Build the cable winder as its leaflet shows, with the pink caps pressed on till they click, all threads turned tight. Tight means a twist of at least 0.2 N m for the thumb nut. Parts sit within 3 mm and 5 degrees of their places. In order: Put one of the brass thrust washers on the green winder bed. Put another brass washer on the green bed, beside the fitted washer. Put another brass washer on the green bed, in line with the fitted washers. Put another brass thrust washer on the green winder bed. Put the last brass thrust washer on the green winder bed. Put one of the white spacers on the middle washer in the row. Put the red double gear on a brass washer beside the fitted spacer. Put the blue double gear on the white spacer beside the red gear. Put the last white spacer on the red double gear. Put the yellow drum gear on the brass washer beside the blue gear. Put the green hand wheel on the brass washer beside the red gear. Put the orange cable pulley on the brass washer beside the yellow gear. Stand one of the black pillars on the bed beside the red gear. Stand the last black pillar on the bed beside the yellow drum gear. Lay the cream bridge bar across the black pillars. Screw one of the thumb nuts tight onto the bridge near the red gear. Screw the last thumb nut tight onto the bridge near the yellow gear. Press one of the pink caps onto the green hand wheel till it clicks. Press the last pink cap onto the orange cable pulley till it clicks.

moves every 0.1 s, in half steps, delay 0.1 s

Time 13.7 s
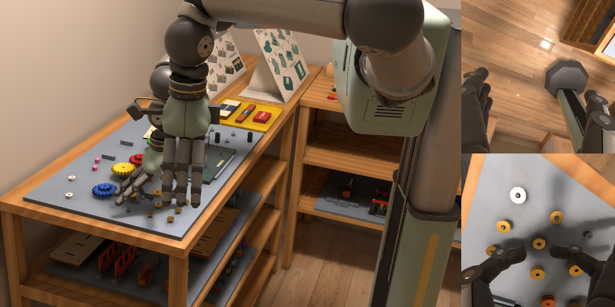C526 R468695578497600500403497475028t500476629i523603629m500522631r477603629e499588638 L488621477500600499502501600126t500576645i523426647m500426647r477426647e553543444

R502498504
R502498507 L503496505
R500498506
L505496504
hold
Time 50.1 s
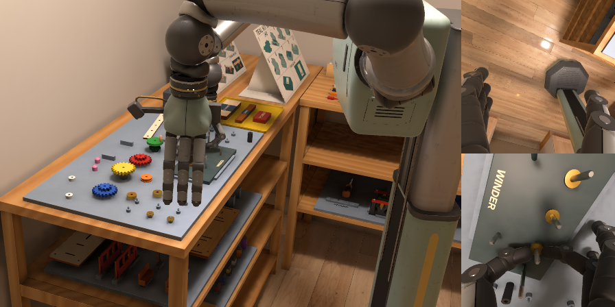C526 R492695657497600499402497482010t500484629i523578645m500512631r477578645e537584705 L488621478500600499502501600126t500576645i523426647m500426647r477426647e553543444

R503510500
R502510501
R502510501
R503506500
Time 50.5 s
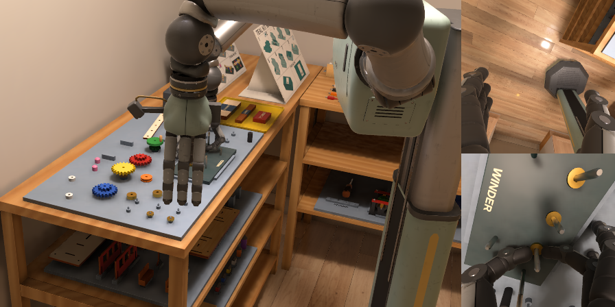C526 R492697657497600499402497482011t500484629i523578645m500512631r477578645e536585704 L488621478500600499502501600126t500576645i523426647m500426647r477426647e553543444

R503498500
hold
hold
hold
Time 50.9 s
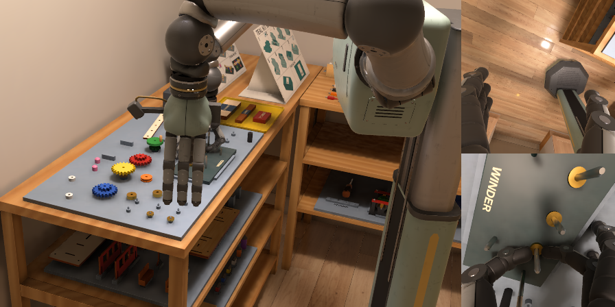C526 R492698657497600499402497482011t500483629i523578645m500512631r477578645e536585704 L488621478500600499502501600126t500576645i523426647m500426647r477426647e553543444

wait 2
Rt500504498m500495498
Rt500501499m500498499
Rt500499500m500501500
hold
Rt500498500m500502500
Rt500497500i500508496m500505500r500508496
Rt500494500i500516491m500508500r500514492
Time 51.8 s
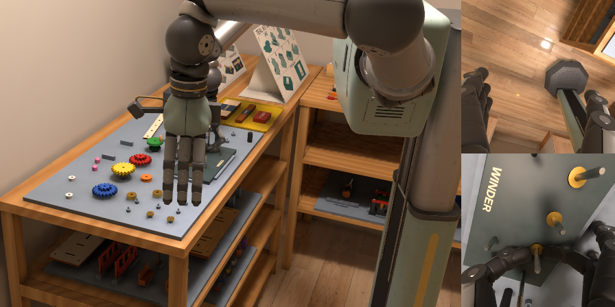C526 R492698657497600499402497482013t500482629i523578645m500513631r477578645e536585704 L488621478500600499502501600126t500576645i523426647m500426647r477426647e553543444

Rt500493500m500508500r500514492
Rt500496500i500513492m500506500r500513492
Ri500510493r500510493
Ri500508494r500508494
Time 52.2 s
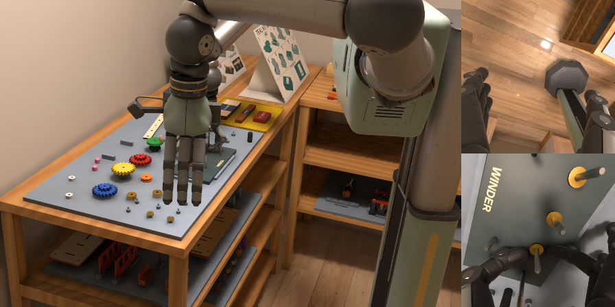C526 R492698657497600499402497482026t500477629i523594636m500521631r477593636e536585704 L488621478500600499502501600126t500576645i523426647m500426647r477426647e553543444

Ri500506495r500507495
Rr500505496
R501492498i500503498r500503497
R501482498
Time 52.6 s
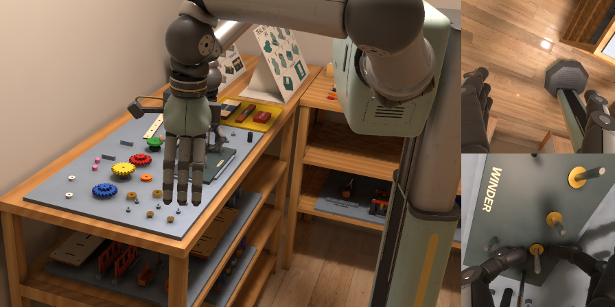C526 R492698657497600499402497482028t500477629i523601630m500522631r477602630e536585704 L488621478500600499502501600126t500576645i523426647m500426647r477426647e553543444

R503460500
R501442496500496500500r500502498
R500434484500486500500r500502498
R497436470500472500500
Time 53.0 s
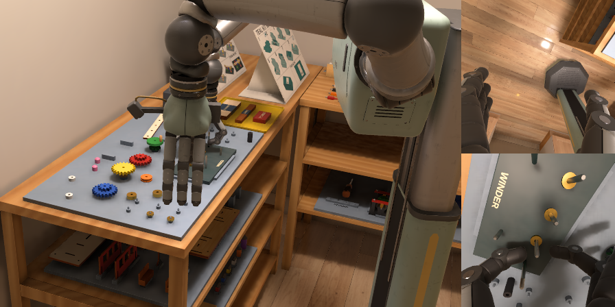C526 R492688656496600499402496480028t500477629i523603629m500522631r477598633e538581706 L488621478500600499502501600126t500576645i523426647m500426647r477426647e553543444

R494450449500450500500r500505496e467470474
R490470433500434500500
R486486419500422500500
R487494414500418500500
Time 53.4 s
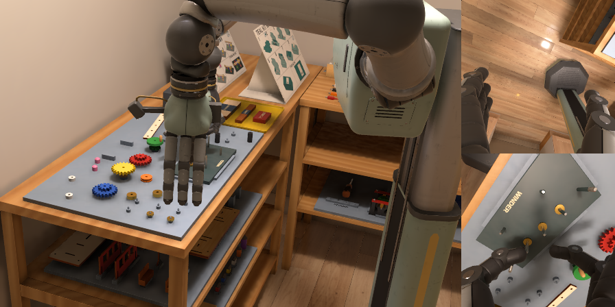C526 R490680646497600498414496449028t500477629i523603629m500522631r477599632e533577702 L488621478500600499502501600126t500576645i523426647m500426647r477426647e553543444

R487498412500414500500r500502498e433488434
R489498413500414500500e436486428
R487498412500414500500e440488426
R487498414499416502500r500502498e447492421
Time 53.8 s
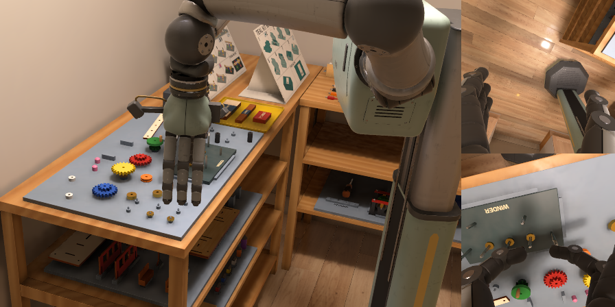C526 R487679625499600497469497405028t500477629i523603629m500522631r477601631e516574684 L488621478500600499502501600126t500576645i523426647m500426647r477426647e553543444

R487498412499414502500r500503497
R486498413499414502500
R489498413499414502500
R489500416500416500500e464486410
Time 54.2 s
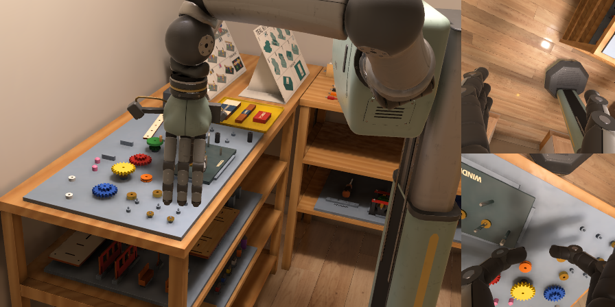C526 R484679608501600497525496403028t500477629i523603629m500522631r477601631e509572671 L488621478500600499502501600126t500576645i523426647m500426647r477426647e553543444

R487500414500414500500
R487504412499414502500
R487518414499414502500
R487532414499414502500
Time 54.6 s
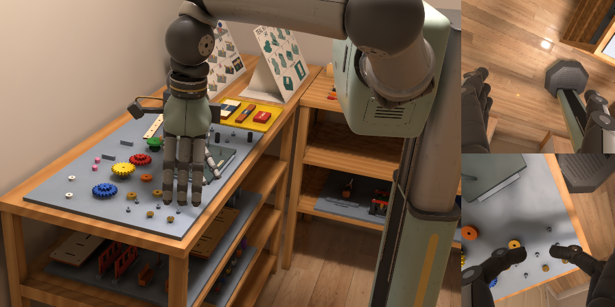C526 R481680589503600498578496437028t500477629i523603629m500522631r477601631e502570651 L488621478500600499502501600126t500576645i523426647m500426647r477426647e553543444

R487546417500416503500e490516387
R489554421500422503500e497524385
R490550433499434502500
R493540451499450502500e504536435
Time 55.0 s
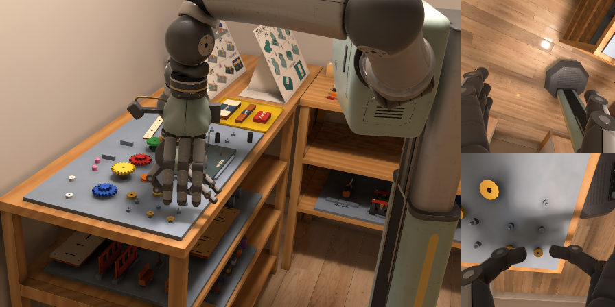C526 R478689570504600500600496494028t500477629i523603629m500522631r477601631e499573628 L488621478500600499502501600126t500576645i523426647m500426647r477426647e553543444

R498524475499470502500e503532466
R501512490499486502500e502524486
Re498510499
hold
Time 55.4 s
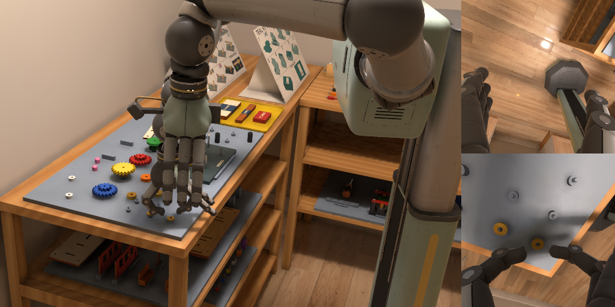C526 R477696563503600501598497520028t500477629i523603629m500522631r477601631e500579619 L488621478500600499502501600126t500576645i523426647m500426647r477426647e553543444

hold
R502500501
hold
hold
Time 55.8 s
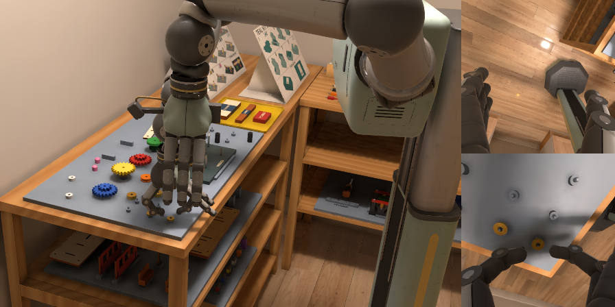C526 R477696563503600500598497520028t500477629i523603629m500522631r477601631e500579619 L488621478500600499502501600126t500576645i523426647m500426647r477426647e553543444

R505502504
R505506504
R505510504
R503512503
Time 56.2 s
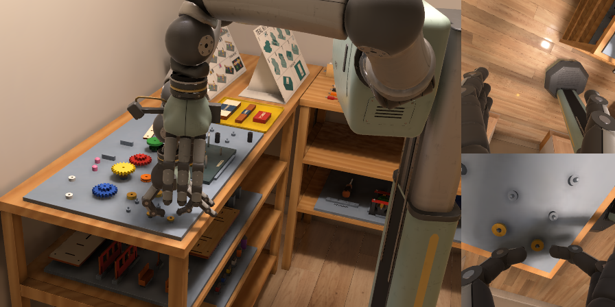C526 R477697563503600501598497520028t500477629i523603629m500522631r477601631e500580619 L488621478500600499502501600126t500576645i523426647m500426647r477426647e553543444

R502508501
R502504501
hold
hold
